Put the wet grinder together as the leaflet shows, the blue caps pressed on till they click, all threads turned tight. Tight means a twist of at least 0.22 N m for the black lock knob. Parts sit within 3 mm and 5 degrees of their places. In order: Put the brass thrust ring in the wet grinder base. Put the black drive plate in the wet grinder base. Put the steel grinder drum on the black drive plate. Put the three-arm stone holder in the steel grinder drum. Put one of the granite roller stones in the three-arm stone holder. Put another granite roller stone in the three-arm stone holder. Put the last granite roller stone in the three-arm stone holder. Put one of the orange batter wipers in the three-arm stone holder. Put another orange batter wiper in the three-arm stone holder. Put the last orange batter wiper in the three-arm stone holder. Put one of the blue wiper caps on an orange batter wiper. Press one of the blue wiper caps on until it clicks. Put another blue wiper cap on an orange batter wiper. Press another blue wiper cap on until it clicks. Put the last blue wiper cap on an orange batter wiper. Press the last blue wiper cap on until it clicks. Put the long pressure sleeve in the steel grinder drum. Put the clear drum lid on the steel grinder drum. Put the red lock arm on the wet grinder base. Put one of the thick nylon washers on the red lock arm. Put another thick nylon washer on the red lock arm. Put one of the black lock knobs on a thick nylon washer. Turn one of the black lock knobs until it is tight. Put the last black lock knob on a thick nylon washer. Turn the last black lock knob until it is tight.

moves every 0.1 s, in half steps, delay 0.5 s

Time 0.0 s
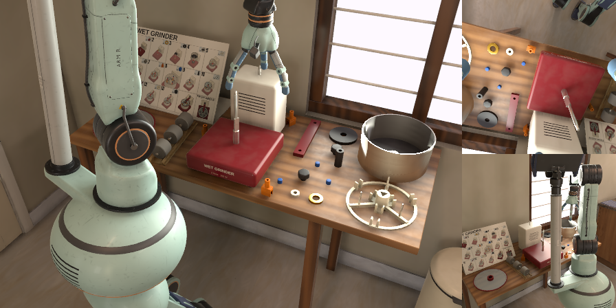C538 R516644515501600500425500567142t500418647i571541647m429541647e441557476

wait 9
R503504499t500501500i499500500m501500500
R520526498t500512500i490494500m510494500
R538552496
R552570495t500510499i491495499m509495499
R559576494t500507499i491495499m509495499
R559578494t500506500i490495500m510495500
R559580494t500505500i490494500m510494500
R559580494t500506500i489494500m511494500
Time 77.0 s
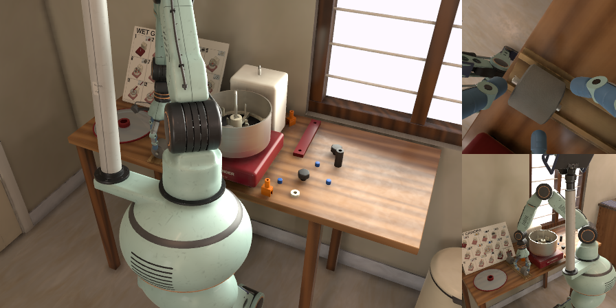C538 R437731569489598483535520592072t500456647i538522647m462522647e460590544

Rt500512500i490494500m511494500
Rt500512500i490494500m511494500
Rt500504499i495497499m505497499
Rt500516494i480488492m519489492
Rt500529487i465480480m534480480
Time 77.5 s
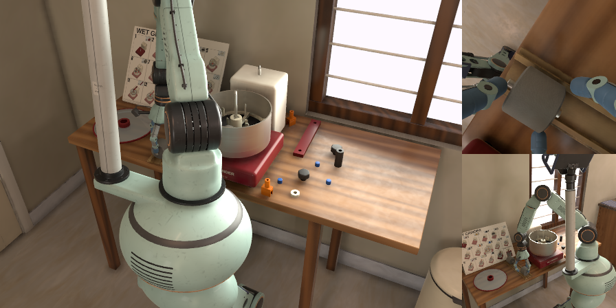C538 R437733569489598483535520592072t500456647i538522647m462522647e460593546

Rt500535483i459476474m540476474
hold
Ri461476475
Rt500532485i461475475
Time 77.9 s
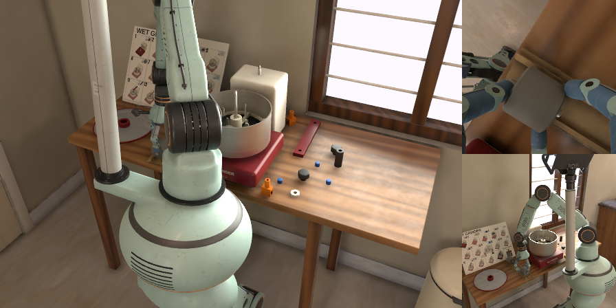C538 R437733569489598483535520592058t500463648i532519647m469518647e460593546

hold
R500496500
R500484500
R500466500
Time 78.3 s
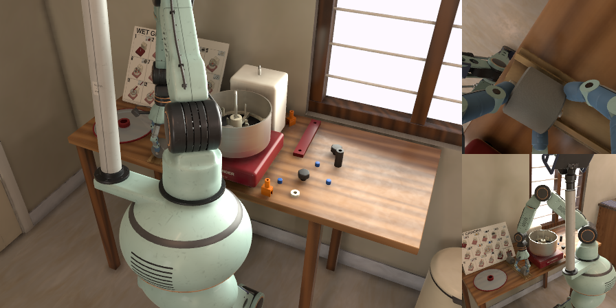C538 R437734569489598483535519592054t500465646i530519646m471519646e460593546

R500440500
R502416501
R506402500500496500500
R513400499500488500500
R529402499500474500500m538474474
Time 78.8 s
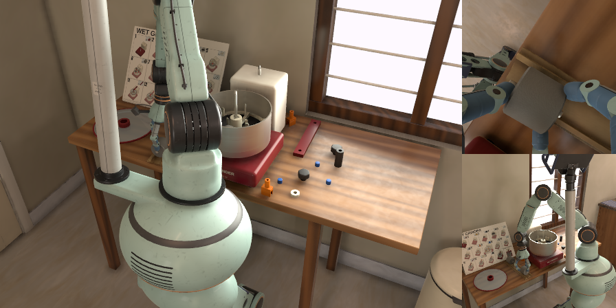C538 R437731569489598483535520592054t500466646i530519646m471519646e460592545

R545406497497462501500
R557410497497450501500
R566418497497444501500
R571422496495438502500
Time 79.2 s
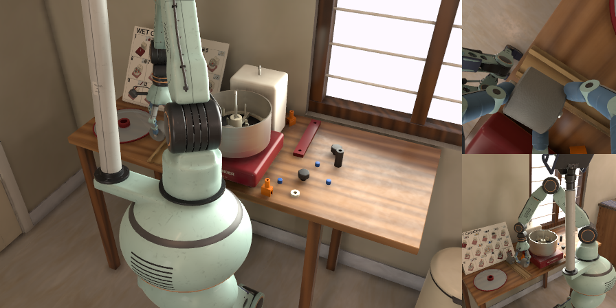C538 R438713569489598484532519593054t500466646i530519646m471519646e463581535

R572426497492436503500
R574428498492436503500
R577426497491434505500
R578430495489434506500
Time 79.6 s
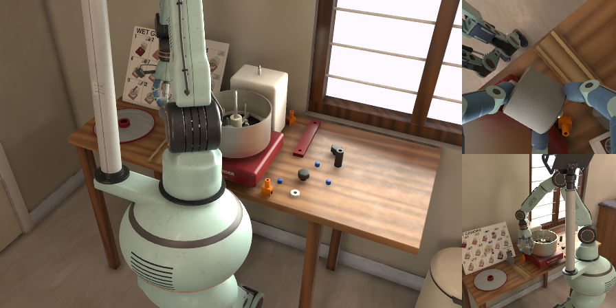C538 R448693569494598481502520598054t500465646i530519646m471518646e469571523

R581436496489434506500
R588444497486432507500
R590452496485432509500
R595466495484434508500i462474474m538474474
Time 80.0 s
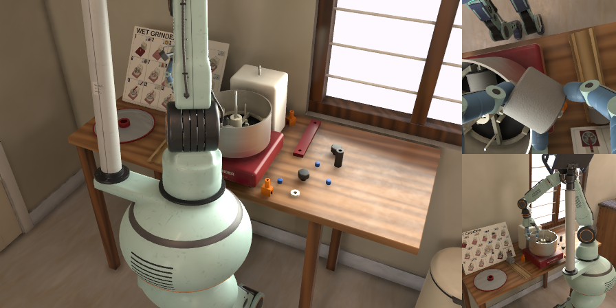C538 R464676567502597475456523587054t500465646i530519646m471518646e475566513

R602480494482434508500
R601504496483438510500
R597526496483442510500
R571558496486458507500
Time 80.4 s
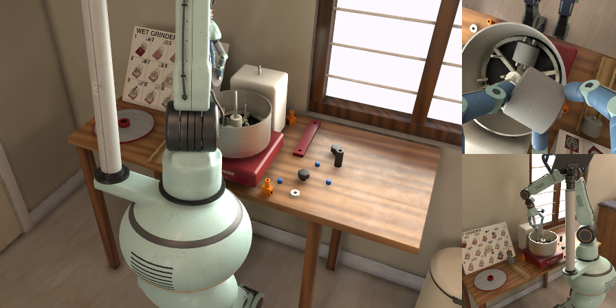C538 R483663566510595470419525553054t500465646i530519646m471518646e479563507

R545584497490474504500
R520592499496486500500
R506588502
R500572500
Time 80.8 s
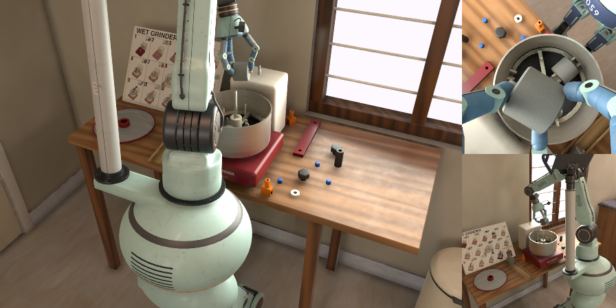C538 R505661564518592465402521506054t500465646i530518646m470518646e482564508

R500556500
R498546499
R498540499
R500524500
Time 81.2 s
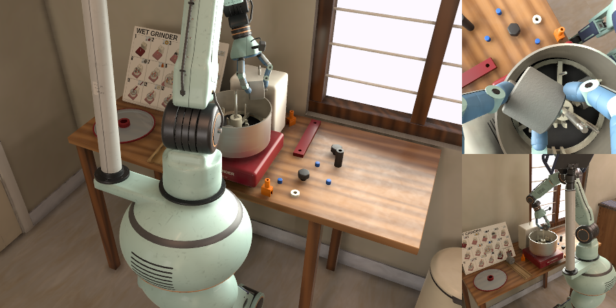C538 R513678564521590463402518487054t500465646i530518646m470518646e486568517

R500506500
hold
Ri463474475m537474474
hold
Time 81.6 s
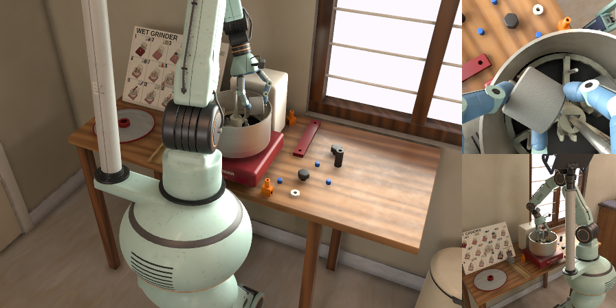C538 R513691563522590463403518487054t500465646i530518646m470518646e488573524

R497508501500502494500
R496518500502504490500
R496528500501504492500
R497532501
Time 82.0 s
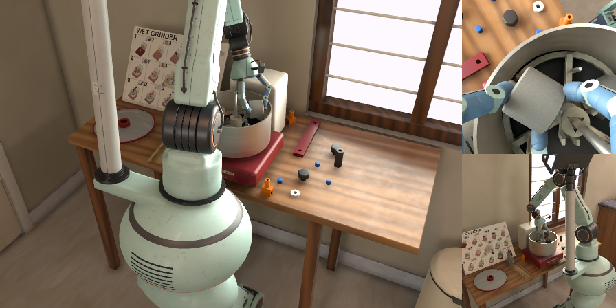C538 R513693563522590463403518487054t500465646i530518646m470518646e488574526

R501532503
R500530500
R497524501
R496518498
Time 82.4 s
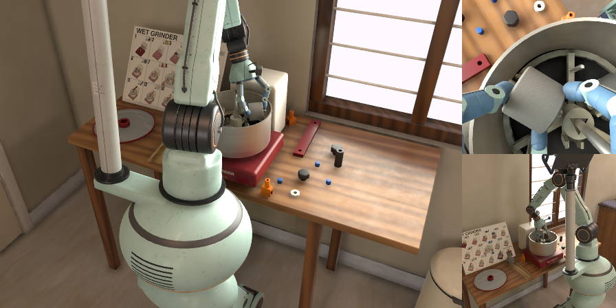C538 R513696563525590464403523489054t500465646i530518646m470517646e487575527

R497512501
R497506501
hold
Rm536474475
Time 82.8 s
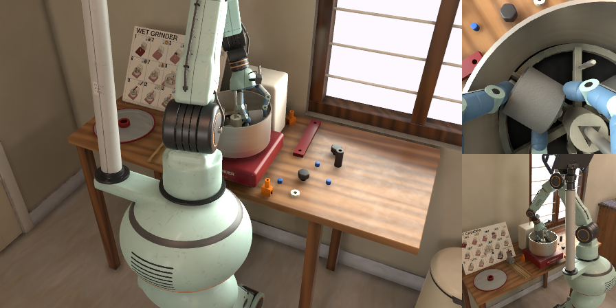C538 R513703564525590463403522490054t500465646i530518646m471518646e488578532

R498504499t500525490i470480484m529480484
Rt500509498i489492497m511492497
Rt500499500i501500500m499500500
R497502501t500497500i502501500m498501500
hold
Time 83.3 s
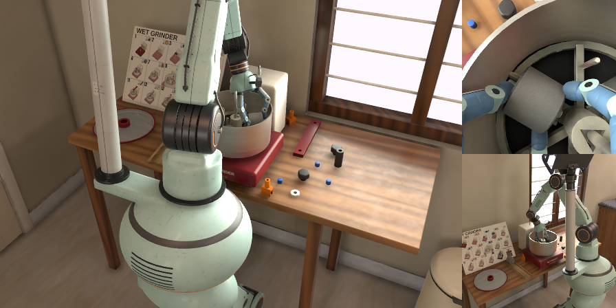C538 R513705564524590464403522489054t500465646i531518646m471518646e489579533

hold
hold
Rt500497500i501502500
Rt500496500
hold
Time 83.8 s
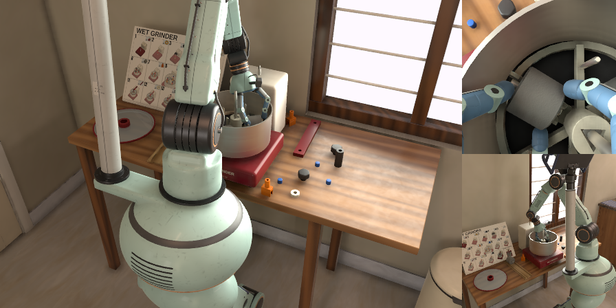C538 R513705563524590464403522489058t500464646i532518646m468520646e489580533

Rt500495501i500502500
Ri500503500m500498500
Rt500495501
R497496501t500495500m500498499
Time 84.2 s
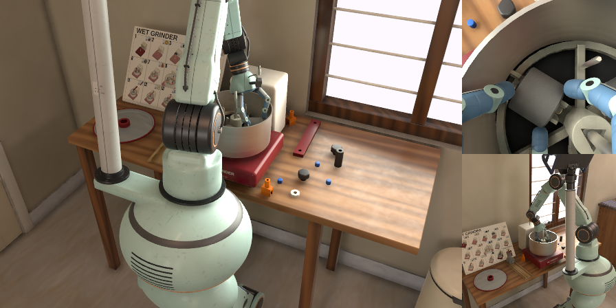C538 R513705563524590464403522489058t500464645i533518646m468520646e489580533

R497466501t500495500
R497430501
R498404499m500499500
R498396499t500501500
R496394505500504496500t500503500i501499500m498502501
R487402512502512496500t500498500i505501500m494504501
R462426530509530493500
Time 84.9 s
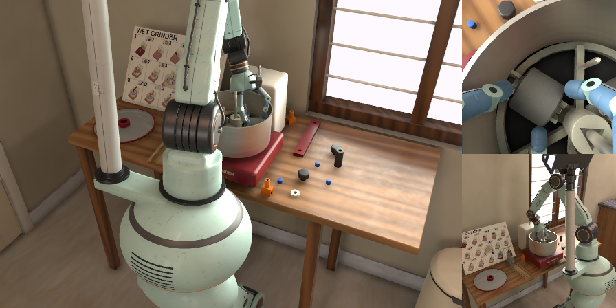C538 R513703564524590464403522489060t500461646i533519646m468519646e488578532

R438454551515546489500
R425480562518558488500
R420502565520564489500
R421520563520566489500
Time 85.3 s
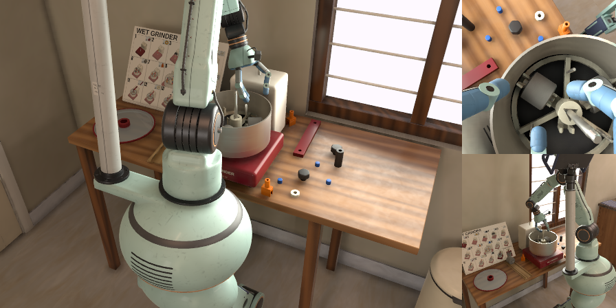C538 R512680564526590464403524491062t500459646i533521646m468518646e485569519

R426534559519566490500
R429546558517568490500
R430554556516568492500
R432562555516568492500
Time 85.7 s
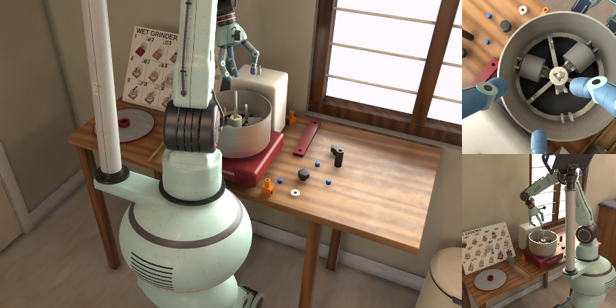C538 R500669574521592466408530524071t500457646i537522646m462522646e482569519

R436566552514566493500
R436568552513566495500
R438568551511568494500
R438568551510568496500
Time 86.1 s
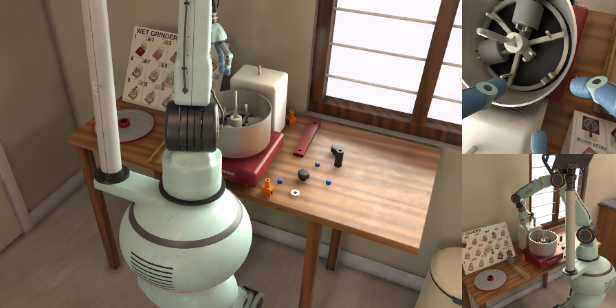C538 R484676587514594470435531569071t500457646i538522646m462522646e478575529

R439570549510564497500
R449576540508554497500
R462580530505540498500
R480568518503524499500
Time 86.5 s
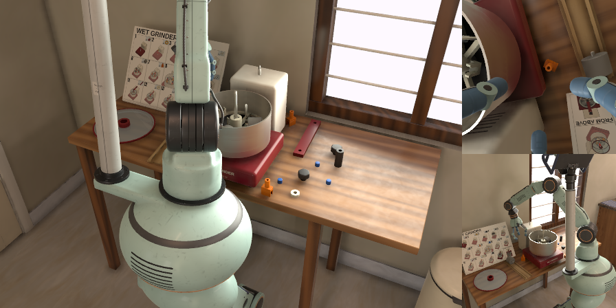C538 R469690599506597475479526594071t500457646i538522646m462522646e473584540

R493552508502510501500
R499528502
R500510500502500501500
hold
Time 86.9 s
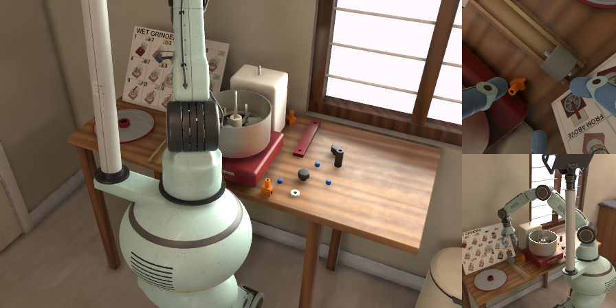C538 R455707610498598480529520593071t500457646i538522646m462522646e468599552

hold
R503526499
R503550499
R501554498
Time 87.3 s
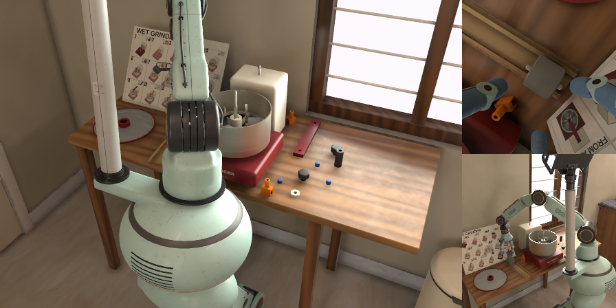C538 R453716612497598480536519591071t500457646i538522646m462522646e467603554

R500544500
R500536500
R500530500
R500528500
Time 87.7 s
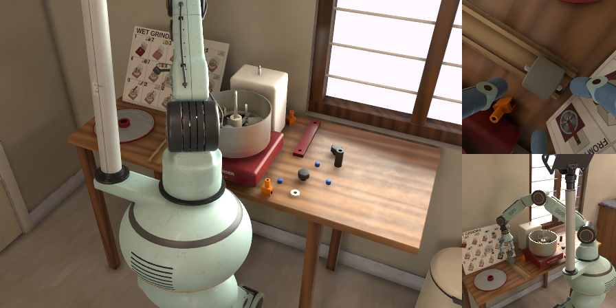C538 R453719611497598481536519591071t500457646i538522646m462522646e467604555

R500526500
R501516498
hold
hold
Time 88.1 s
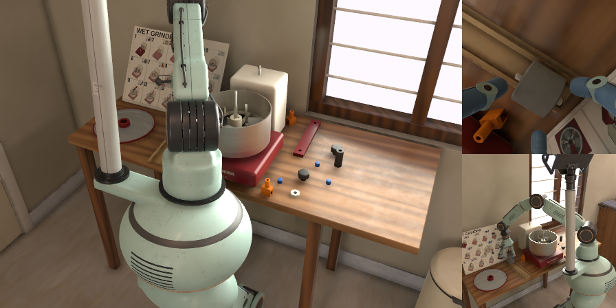C538 R453729611497598481536519591071t500457646i538522646m462522646e467610558

Rt500505500i495497500m505497500
Rt500511500i490494500m510494500
Rt500511500i490494500m510494500
Rt500502500i496498500m504498499
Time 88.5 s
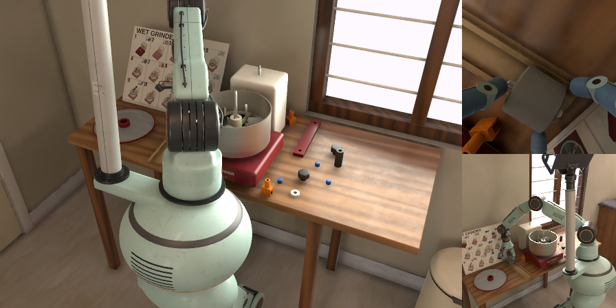C538 R453734611497598481536519591071t500457646i538522646m462522646e467613560

Rt500514496i480489493m519489493
Rt500528489i466480482m534481482
Rt500534484i459476474m540477475
R500500500
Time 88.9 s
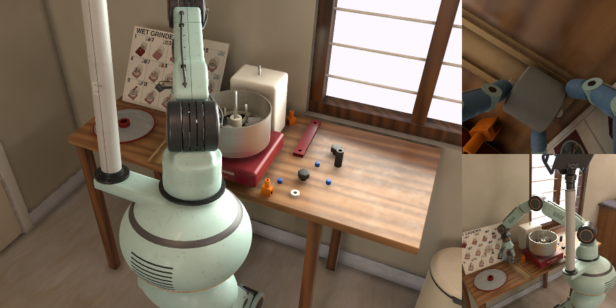C538 R453734611497598481536519591059t500463646i533519646m468518647e467613559

Ri461476475m538477476
Ri461475475
hold
hold
hold
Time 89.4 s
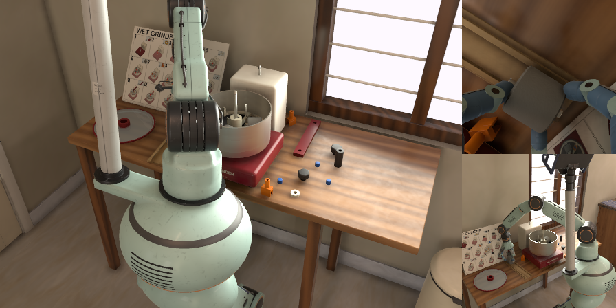C538 R453734611497598481536519591054t500464646i530518646m471518646e467613559

hold
R500502500
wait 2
R500486500i462474475
R501466498499504502500
R507438492502524501500
R517416485500546500500
R523402481499562502500
R524398479497568501500
